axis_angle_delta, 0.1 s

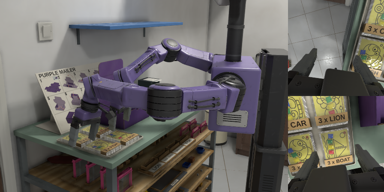R 500 93 80, 16 -18 -97, -31 -94 12, 94. L 575 302 82, 24 5 -97, -32 -94 -12, 94. Base. Camera 116 1263 536, 22 -94 -27, -97 -23 0

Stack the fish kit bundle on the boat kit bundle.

right position: 0.0 0.3 -3.8
left position: -0.4 0.0 -4.0
base: 0.0 0.0 0.0
